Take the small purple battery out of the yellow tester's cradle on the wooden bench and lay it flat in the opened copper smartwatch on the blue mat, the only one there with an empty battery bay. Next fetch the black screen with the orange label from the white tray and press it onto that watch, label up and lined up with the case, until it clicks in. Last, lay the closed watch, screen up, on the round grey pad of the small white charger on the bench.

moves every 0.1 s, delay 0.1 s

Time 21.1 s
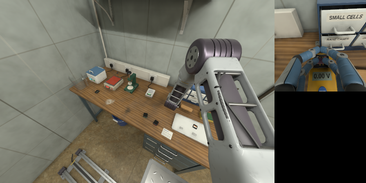C545 R585658390543553573586501449000t518493646i518506646m482513648r482488648e556533320

R501470464498500500500
R515474458497500501500
R527480457496501501500
R535484458495501501500
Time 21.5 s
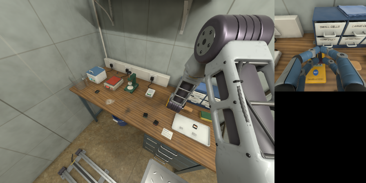C545 R586647376543555572586499449000t518493646i518506646m482513648r482489648e557519312

R537486459495502502500
R539488459496502502500
R539489460497503502500
R540489461497504502500
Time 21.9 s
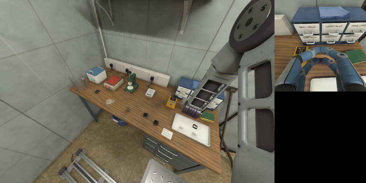C545 R600641359543561567585498448000t518493646i518506646m482513648r482489648e570509303

R539489461497504502500
R540489460498504502500
R539490461499504502500
R537490463499505501500
